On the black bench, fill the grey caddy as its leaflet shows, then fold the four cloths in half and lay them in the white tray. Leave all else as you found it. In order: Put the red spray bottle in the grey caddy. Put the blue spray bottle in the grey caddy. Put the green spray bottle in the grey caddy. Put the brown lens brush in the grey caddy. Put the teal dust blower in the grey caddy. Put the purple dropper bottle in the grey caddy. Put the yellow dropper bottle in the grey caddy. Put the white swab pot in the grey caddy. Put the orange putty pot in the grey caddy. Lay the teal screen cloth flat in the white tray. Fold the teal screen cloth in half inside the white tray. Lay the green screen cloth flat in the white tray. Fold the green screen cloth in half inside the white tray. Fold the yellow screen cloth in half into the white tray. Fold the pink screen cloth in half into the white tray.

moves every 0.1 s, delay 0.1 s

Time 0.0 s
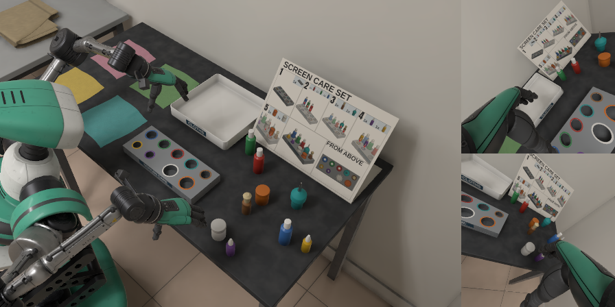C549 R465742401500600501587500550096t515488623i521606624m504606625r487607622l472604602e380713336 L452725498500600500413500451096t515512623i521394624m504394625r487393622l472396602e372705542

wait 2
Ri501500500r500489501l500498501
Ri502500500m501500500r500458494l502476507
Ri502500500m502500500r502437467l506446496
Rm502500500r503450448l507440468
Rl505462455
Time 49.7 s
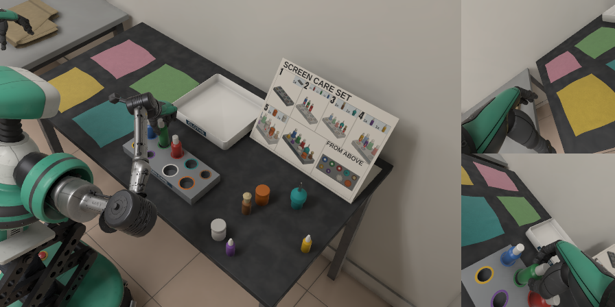C549 R443753502500600500534500594027t516526624i524567625m506568625r490543556l478542551e440718394 L308729587500600500444500417096t515512623i521394624m504394625r487393622l472396602e237738542

hold
R500501500500500501500
R500500500500500501500
R500500499
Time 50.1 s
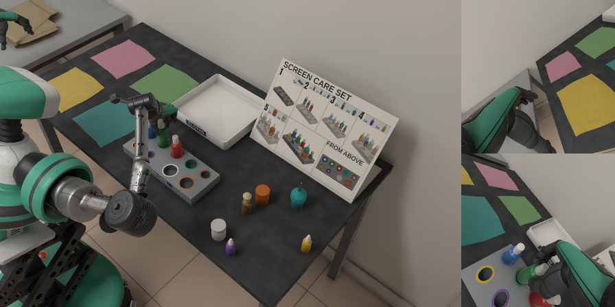C549 R443754501498600499534501594027t516526624i524567625m506568625r490543556l478542551e440718394 L308729587500600500444500417096t515512623i521394624m504394625r487393622l472396602e238738542

hold
hold
Rt500515496m500494498
R500500500
R500502500
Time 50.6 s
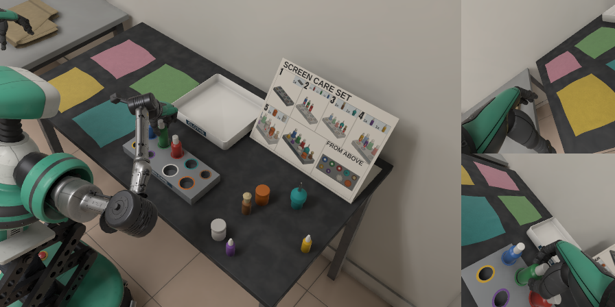C549 R443754501498600499534501594027t516526624i524567625m506568625r490543556l478542551e441719394 L308729587500600500444500417096t515512623i521394624m504394625r487393622l472396602e238738542

R499504500
R499504500
R500505500
R500506500
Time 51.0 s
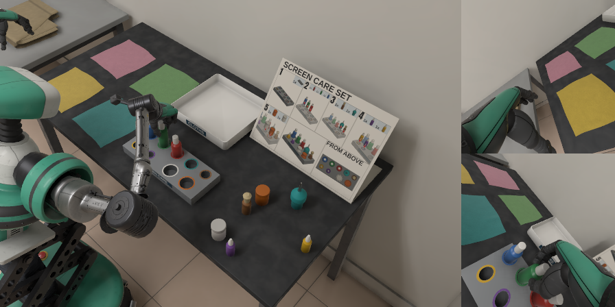C549 R443756501498600499534501594027t515526624i524567625m506568625r490543556l478542551e441719394 L308729587500600500444500417096t515512623i521394624m504394625r487393622l472396602e237738542

R500506500
R500506500
R500506499e500501499
R500506499
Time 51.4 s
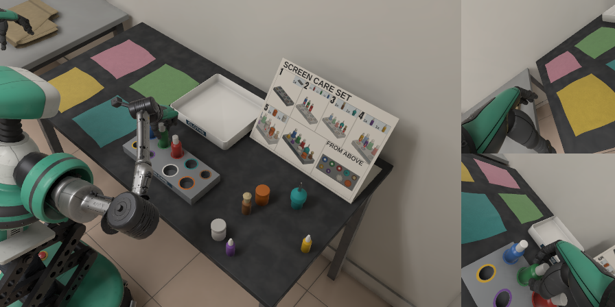C549 R443758501498600499534501594027t515526624i524567625m506568625r490543556l478542551e441721394 L308729587500600500444500417096t515512623i521394624m504394625r487393622l472396602e238738542

R500505500
hold
R500501500
hold
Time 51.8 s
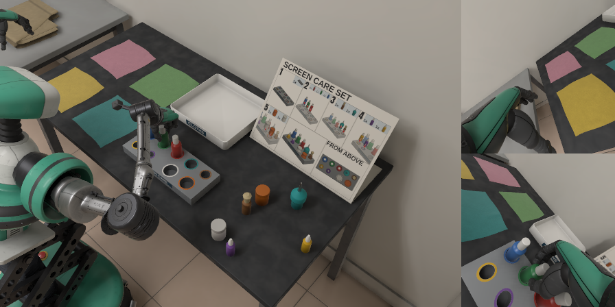C549 R443761501498600499534501594027t515526624i524567625m506568625r490543556l478542551e442721394 L308729587500600500444500417096t515512623i521394624m504394625r487393622l472396602e237738542

hold
R500501500t501507498i499496499m500497499
Rt499500500i500499500m500499500
Rt500499500i500501500m500501500
Rt500499500i500502500m500502500
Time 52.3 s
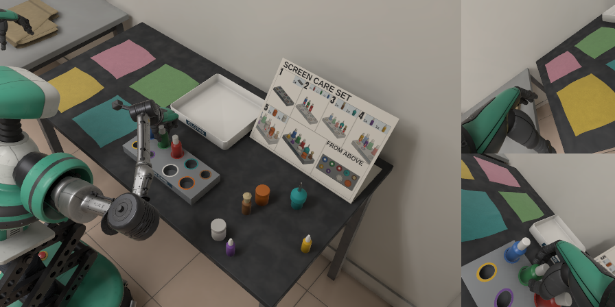C549 R443761501498600499534501594029t515524624i524567625m506568625r490543556l478542551e442721394 L308729587500600500444500417096t515512623i521394624m504394625r487393622l472396602e237738542

Rt500499500i500503500m500503500
Rt500498500i500503500m500503500
Rt500493500i500508500m500508500r500500503l500499503
Rm500506500r500499504
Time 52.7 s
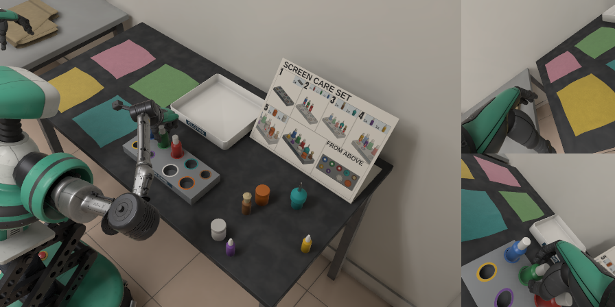C549 R443761501498600499534502594034t515522624i524571625m506572625r490543556l478542551e442721394 L308729587500600500444500417096t515512623i521394624m504394625r487393622l472396602e237738542

Rr500498507l501498506
Rl500499503
Rr499501503l500500503
Rr500500502l500500502
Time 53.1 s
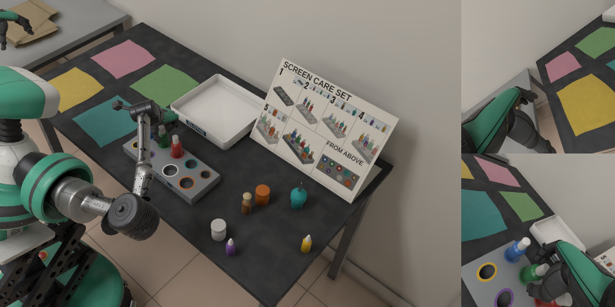C549 R443761501498600499534501594045t515516624i524577625m506577625r490541563l478540556e442721394 L308729587500600500444500417096t515512623i521394624m504394625r487393622l472396602e237738542

Rr500500502
Rr500499502
Rl501500501
Rr500499501
hold
R500496500l500499501
R500489499m501500500
